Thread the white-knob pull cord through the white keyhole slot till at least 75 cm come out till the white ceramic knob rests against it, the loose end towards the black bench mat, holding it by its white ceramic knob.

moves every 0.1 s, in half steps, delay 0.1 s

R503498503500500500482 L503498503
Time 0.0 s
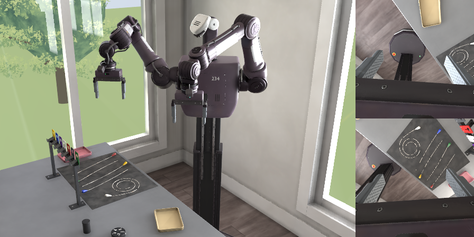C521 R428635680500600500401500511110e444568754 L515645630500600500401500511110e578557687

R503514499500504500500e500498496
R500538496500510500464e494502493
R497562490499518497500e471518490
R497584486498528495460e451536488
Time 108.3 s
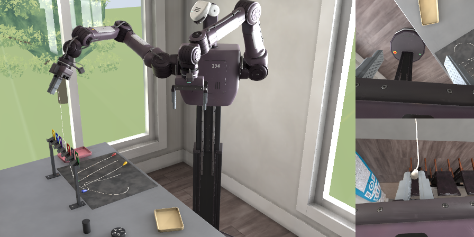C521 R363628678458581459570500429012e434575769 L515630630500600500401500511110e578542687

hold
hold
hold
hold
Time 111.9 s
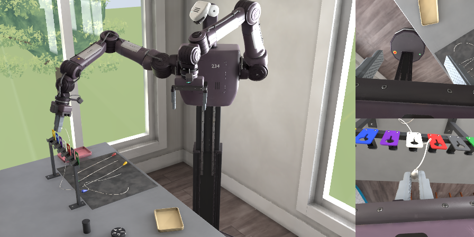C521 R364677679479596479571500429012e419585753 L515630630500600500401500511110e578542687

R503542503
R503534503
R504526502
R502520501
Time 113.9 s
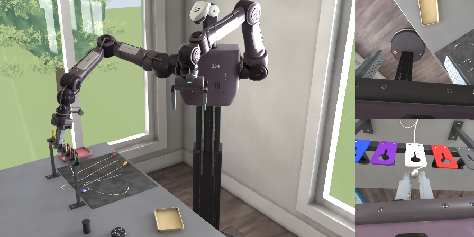C521 R364690679479596479571500429013e417589749 L515630630500600500401500511110e578542687

hold
hold
hold
R504496502
R503486497
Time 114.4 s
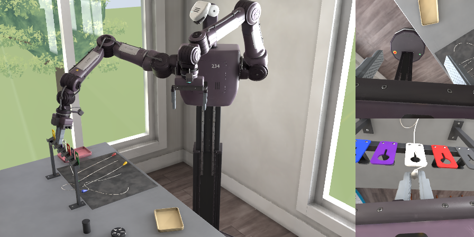C521 R364690679479596479571500429013e417589749 L515630630500600500401500511110e578542687

R504476491
R504472484
R499478480
R490490477
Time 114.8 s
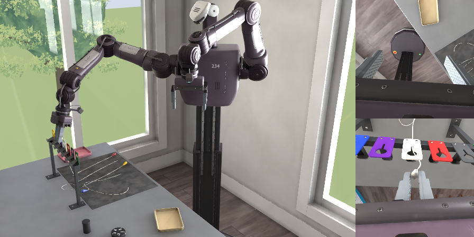C521 R364686677479595479571500429013e417589749 L515630630500600500401500511110e578542687

R483504478
R483516484
R483524495
R487526505
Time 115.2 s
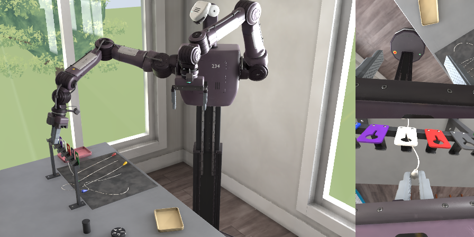C521 R360687672479596479571500429013e415593744 L515630630500600500401500511110e578542687

R494526515
R501522518
R508518518
R510514517
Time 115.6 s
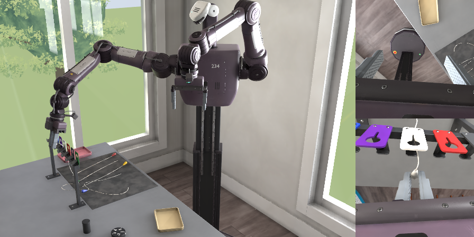C521 R358693674479596479571500429013e414595743 L515630630500600500401500511110e578542687

R510508513
R506502507
hold
hold
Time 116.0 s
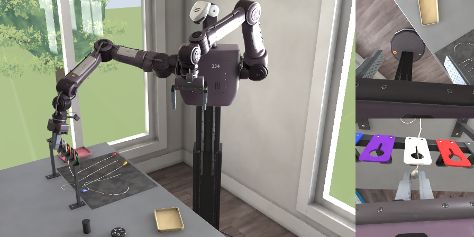C521 R359696676479596479571500429013e414594744 L515630630500600500401500511110e578542687

hold
hold
R508500507
R513502512
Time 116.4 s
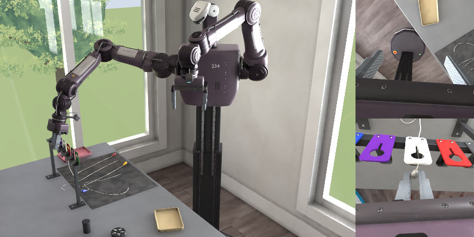C521 R359696676479596479571500429013e414594744 L515630630500600500401500511110e578542687

R514502512
R515502511
R513504510
R512506507
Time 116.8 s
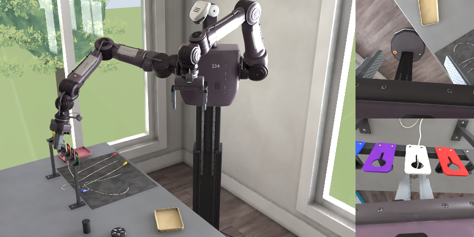C521 R362697678479596479571500429013e415592746 L515630630500600500401500511110e578542687

R510504506
R508502506
hold
hold
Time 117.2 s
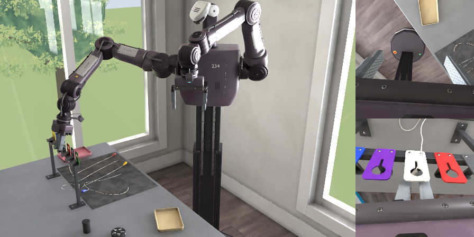C521 R363698679479596479571500429013e415592746 L515630630500600500401500511110e578542687

hold
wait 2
R503500503500496500500
R503500503500492500500
hold
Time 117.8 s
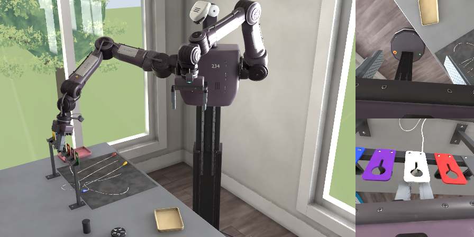C521 R364699679480596479572500431013e415592746 L515630630500600500401500511110e578542687

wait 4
R503498503500500500505
hold
hold
hold
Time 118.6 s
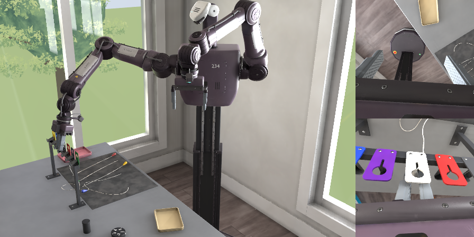C521 R364699679480596478573500432013e415591746 L515630630500600500401500511110e578542687

hold
hold
hold
hold
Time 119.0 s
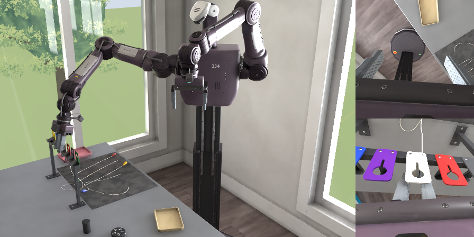C521 R363699679480596479573500432018e415591746 L515630630500600500401500511110e578542687

hold
hold
hold
hold
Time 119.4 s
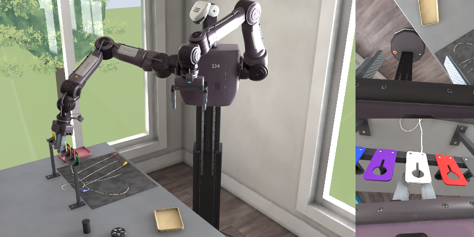C521 R363699679480596479573500432018e415591746 L515630630500600500401500511110e578542687

hold
hold
hold
hold
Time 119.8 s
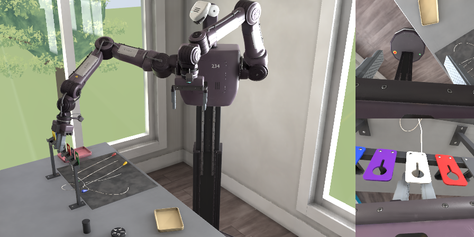C521 R363699679480596479573500432018e415591746 L515630630500600500401500511110e578542687

hold
hold
hold
hold
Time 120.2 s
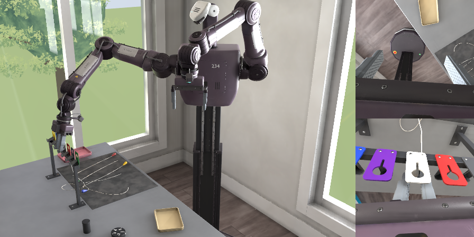C521 R363699679480596478573500432018e415591746 L515630630500600500401500511110e578542687

hold
R505486504e501502507
R508472507e504498512
R511456511
R514444514
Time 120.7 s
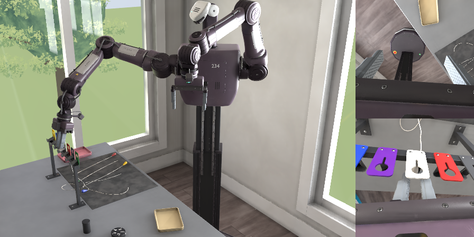C521 R364695680480596479573500432018e416591748 L515630630500600500401500511110e578542687

R515432515
R519424516499500502516
R524422521497504503500
R532426526496508505533
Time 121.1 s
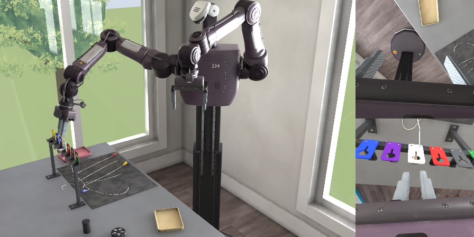C521 R368680683479595478573500432018e421584754 L515630630500600500401500511110e578542687

R545438533494510504500
R556452538493512506540
R562470543493512506539e550486557
R566484544493512506500e551492555
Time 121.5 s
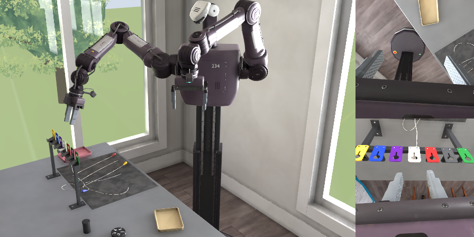C521 R378668690473593476567500426049e431576766 L515630630500600500401500511110e578542687

R563492541496510505500e548494548
R558498537496508505500e545494538
R547502528497506503500e535498530
R537500521497504501500e525504523
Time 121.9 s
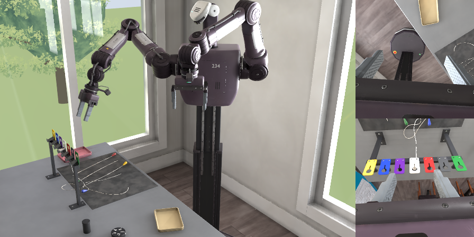C521 R390667698467591474561500421066e443574777 L515630630500600500401500511110e578542687

R521500513e512506513
R508500507
hold
hold
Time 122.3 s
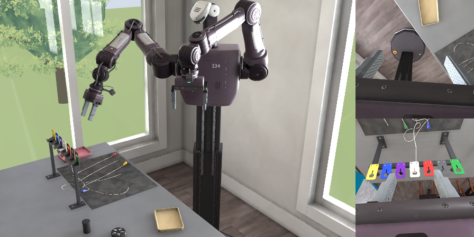C521 R394667700466591474560500420066e447575781 L515630630500600500401500511110e578542686

R520514510503500499500e496510505
R539534520506500496489e494520508
R555554529508500490500e493516506
R563568537511500485478e487510495
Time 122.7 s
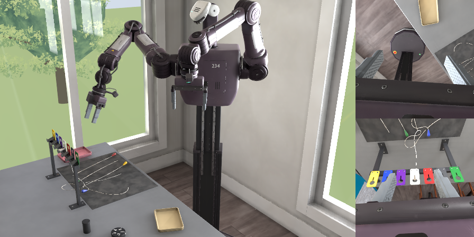C521 R399672703469592477560500420066e447577782 L515630630500600500401500511110e578542686

R567578538514500482500e476508486
R565584535515500480467
R562588534515500478500
R559590535517500479482
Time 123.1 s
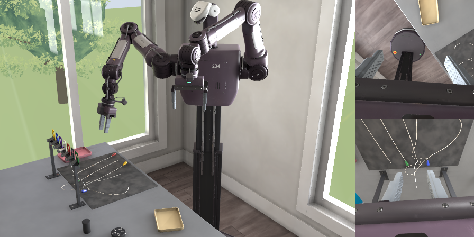C521 R413690710482597486560500420035e442579780 L515630630500600500401500511110e578542687

R558592532516500481500e439532458
R554592531515500480500e440542452
R548594526514500482500e438546445
R542592524512500486500e443550440
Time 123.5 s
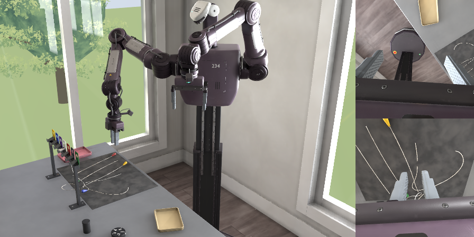C521 R425711717498600498560500420024e430585771 L515630630500600500401500511110e578542686

R532582517509500489500e453546446
R521572513505500493500
R514556508
R508542506
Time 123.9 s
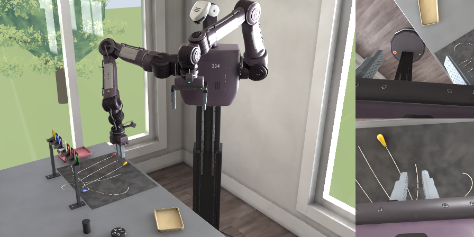C521 R430729720505600504560500420024e419596758 L515630630500600500401500511110e578542687

R505522504500500500500
hold
hold
R495512496497498501493
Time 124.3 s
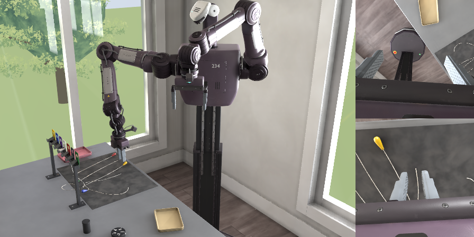C521 R431734720505600504560500420024e416599754 L515630630500600500401500511110e578542687

R489530489496496505500
R486542486495496507500
R486548488495496507500
R489548489496496505500
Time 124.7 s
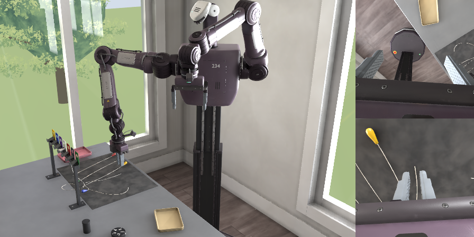C521 R428741718502600502562500422017e414602749 L515630630500600500401500511110e578542687

R494544493497498503500
R498538499
R500530500499500502500
R502522501
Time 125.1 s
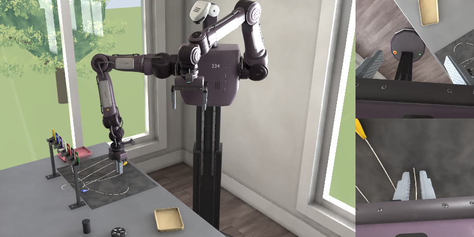C521 R427751716500600500563500423017e412609739 L515630630500600500401500511110e578542687

R502514501
hold
R502502501
hold
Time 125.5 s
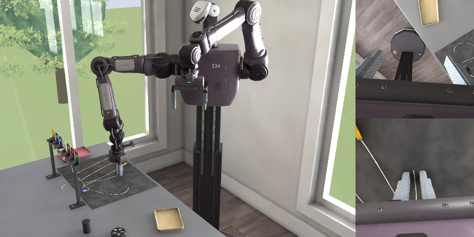C521 R427753716500600500563500423017e411612736 L515630630500600500401500511110e578542687

hold
R502502501500500500497
R502504501
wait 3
R501504503500500500497
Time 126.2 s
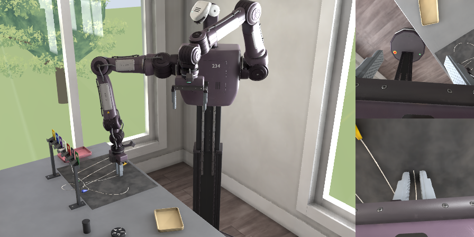C521 R427753716500600500563500423014e411612736 L515630630500600500401500511110e578542687

hold
R501504503499500502497
hold
R501504503500500500497
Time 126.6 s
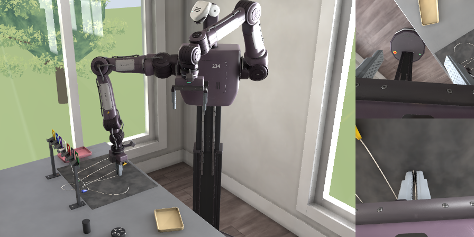C521 R427753716500600500563500423006e411612736 L515630630500600500401500511110e578542687

hold
hold
hold
hold
R509502510500498500500
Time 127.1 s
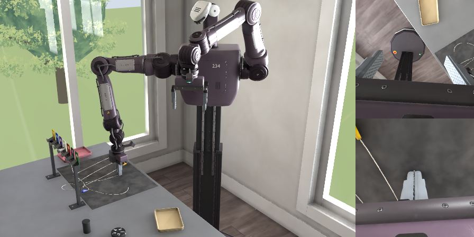C521 R427753716500600500563500423001e411612736 L515630630500600500401500511110e578542687

R519500516500494500500
R529498525500492500500
R500500500499500502500
R502498501500500500500
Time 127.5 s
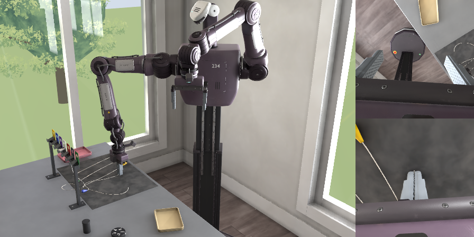C521 R427753717500600500564500423001e411612736 L515630630500600500401500511110e578542687

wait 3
R502498501
hold
hold
R502494501
